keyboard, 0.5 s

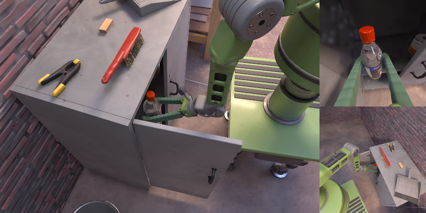R -73 908 546, -77 57 27, 33 0 94, 76. Camera 1550, -3 85 53, 100 4 0

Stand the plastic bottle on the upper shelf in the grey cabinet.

> a80 f27 w28 x9
